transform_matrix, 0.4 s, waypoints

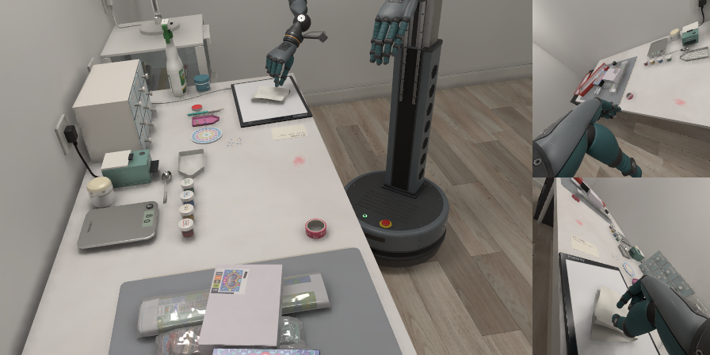R 301 -323 797, 27 -11 -96, 96 7 26, 4, tips 15 33 124, 16 60 125, 6 43 74, -10 40 66, -22 39 60. L 478 149 1049, 0 0 -100, -100 0 0, 96, tips 15 12 123, 21 -106 124, 4 -106 125, -13 -107 122, -28 -104 102. Camera 1471 609 1459, -61 -54 -58, -61 78 -9
right matrix: -0.036 0.963 0.266 0.301 0.992 0.066 -0.105 -0.323 -0.119 0.260 -0.958 0.797; gripper: 0.004; thumb: 0.015 0.033 0.124; index: 0.016 0.060 0.125; middle: 0.006 0.043 0.074; ring: -0.010 0.040 0.066; little: -0.022 0.039 0.060
left matrix: 0.001 -1.000 -0.002 0.478 -1.000 -0.001 0.001 0.149 -0.001 0.002 -1.000 1.049; gripper: 0.096; thumb: 0.015 0.012 0.123; index: 0.021 -0.106 0.124; middle: 0.004 -0.106 0.125; ring: -0.013 -0.107 0.122; little: -0.028 -0.104 0.102

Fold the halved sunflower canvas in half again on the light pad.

right matrix: -0.054 0.945 0.322 0.297 0.990 0.093 -0.106 -0.324 -0.130 0.313 -0.941 0.782; thumb: 0.014 0.033 0.125; index: 0.015 0.061 0.126; little: -0.021 0.039 0.060
left matrix: 0.001 -1.000 -0.002 0.478 -1.000 -0.001 0.000 0.149 0.000 0.002 -1.000 1.049
